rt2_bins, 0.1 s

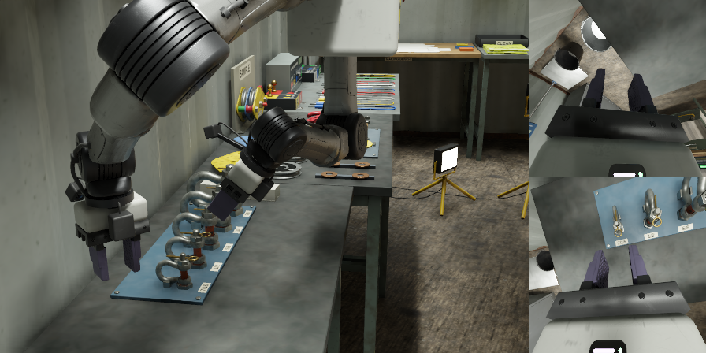R 212 119 179, 61 -4 -79, -6 -100 0, 34. L 316 366 170, -1 0 -100, -72 -70 1, 38. Base. Camera -77 1221 597, 18 -94 -31, -98 -18 -2

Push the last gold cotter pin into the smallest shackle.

1 128 128 128 128 128 128 162 128 128 128 128 128 128 151 128 128 128
